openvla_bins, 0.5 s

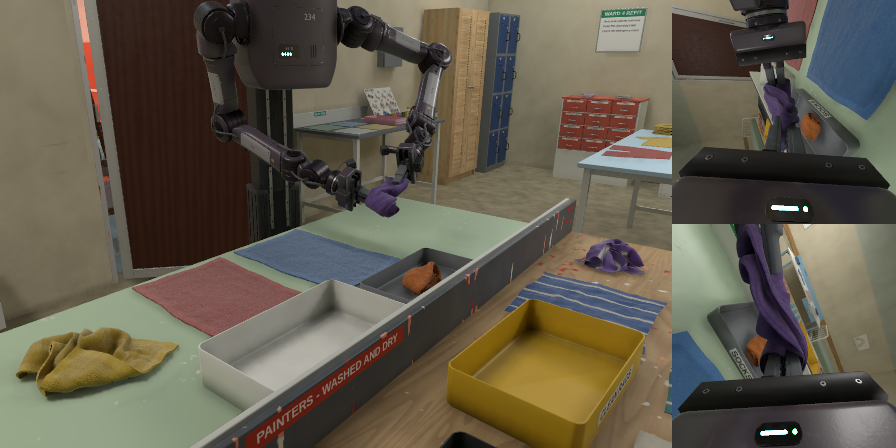R 116 -57 1348, 84 39 -38, 1 -71 -71, 4. L 169 -113 1417, -39 65 -66, 18 75 63, 6. Base. Camera 562, 0 -95 -31

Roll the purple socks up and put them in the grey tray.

128 128 128 186 155 100 11 127 132 122 129 128 128 12 128 128 128
